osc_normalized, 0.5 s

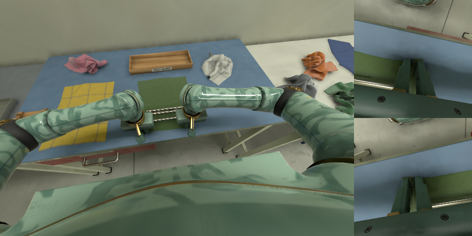R 339 -97 873, 1 0 -100, -1 100 0, 10. L 341 104 873, 0 0 -100, 1 100 0, 11. Base. Camera 126 -10 1365, 47 -7 -88, -15 -99 0

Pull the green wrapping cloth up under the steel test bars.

[-0.002, 0.036, 0.000, 0.000, 0.000, 0.000, 0.87, 0.002, -0.035, 0.000, 0.001, -0.003, 0.000, 0.86, 0.000, 0.000, 0.000]
